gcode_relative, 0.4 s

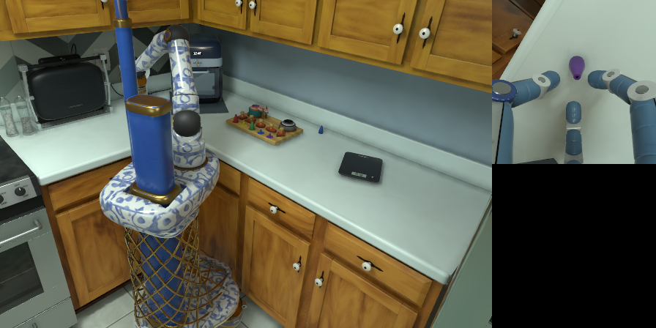R 267 379 72, 1 -1 -100, 21 98 -1, 35, tips 0 -25 146, 22 13 147, -22 12 146. Base. Camera -1049 -700 795, 81 32 -50, 40 -92 4

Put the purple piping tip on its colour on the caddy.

G91 G1 X-1.9 Y3.2 Z-0.3 A-0.2 B0.0 C0.2 S35.1
